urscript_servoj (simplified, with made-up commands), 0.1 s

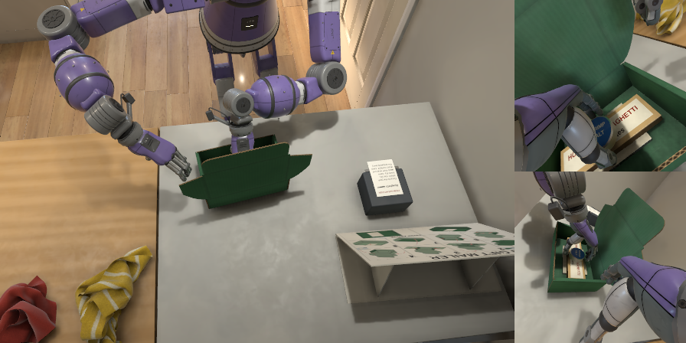R joints 49 82 -30 108 104 -58 -41, 430 -325 152, -1 -1 -100, 55 83 -1, 96, tips 15 -12 123, 21 106 124, 4 106 125, -12 107 121. L joints 68 2 -74 96 8 -93 71, 448 -130 48, 0 -1 -100, -100 9 0, 67, tips 15 -6 124, 22 -87 125, 4 -88 125, -13 -88 122. Torso joints 445. Base. Camera 951 -199 1030, -44 11 -89, 24 97 -1
right: servoj([0.8558, 1.4233, -0.5249, 1.8835, 1.8152, -1.0191, -0.7233])
right: rq_move(0)
right: set_thumb([0.015, -0.012, 0.123])
right: set_index([0.021, 0.106, 0.124])
right: set_middle([0.004, 0.106, 0.125])
right: set_ring([-0.012, 0.107, 0.121])
left: servoj([1.1945, 0.0297, -1.2908, 1.6806, 0.1456, -1.6297, 1.2410])
left: rq_move(78)
left: set_thumb([0.015, -0.006, 0.124])
left: set_index([0.022, -0.087, 0.125])
left: set_middle([0.004, -0.088, 0.125])
left: set_ring([-0.013, -0.088, 0.122])
set_torso([0.445])
set_base([0.000, 0.000, 0.0000])

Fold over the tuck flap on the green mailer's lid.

right: rq_move(7)
right: set_thumb([0.015, -0.007, 0.124])
right: set_index([0.021, 0.095, 0.125])
right: set_middle([0.004, 0.100, 0.125])
right: set_ring([-0.012, 0.100, 0.121])
left: servoj([1.2115, 0.0278, -1.2827, 1.7007, 0.1619, -1.6569, 1.2387])
left: rq_move(75)
left: set_thumb([0.015, -0.005, 0.124])
left: set_index([0.022, -0.088, 0.125])
left: set_ring([-0.013, -0.089, 0.122])
